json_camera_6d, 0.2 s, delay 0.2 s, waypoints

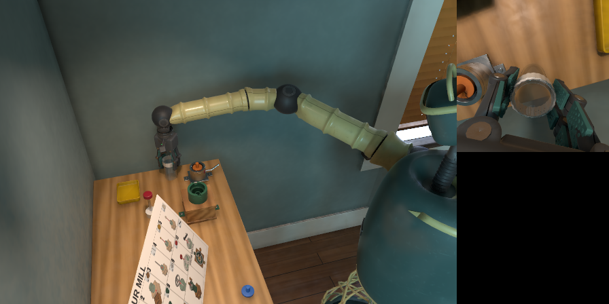R -249 43 1545, 0 77 64, -94 -22 26, 53. Base. Camera 1099, 0 -77 -64
{"arm": {"position": [-0.249, 0.043, 1.545], "rotation": [-0.334, 0.601, -0.726, -0.943, -0.215, 0.255], "gripper": 0.053}, "base": [0.000, 0.000, 0.000]}

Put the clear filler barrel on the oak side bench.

{"arm": {"position": [-0.249, 0.044, 1.545], "rotation": [-0.329, 0.602, -0.728, -0.944, -0.215, 0.249], "gripper": 0.068}, "base": [0.000, 0.000, 0.000]}
